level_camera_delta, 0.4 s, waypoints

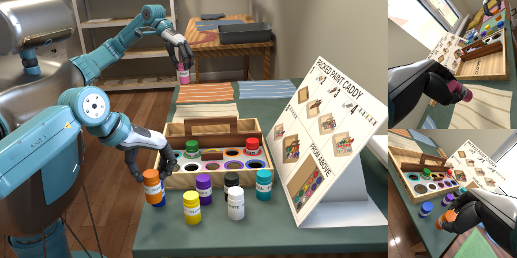R -120 387 614, -5 99 12, 92 0 39, 29, tips 15 24 124, 21 67 125, 4 68 125. L -62 306 1177, 18 98 -11, -67 20 71, 30, tips 15 -23 124, 21 -67 126, 4 -68 125. Base. Camera 518, -3 42 90, 100 7 0

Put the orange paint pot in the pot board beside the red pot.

R534474538500509500485t500516496i499491498m501493498 L500500500500500500485t500484496i500511497m500504499
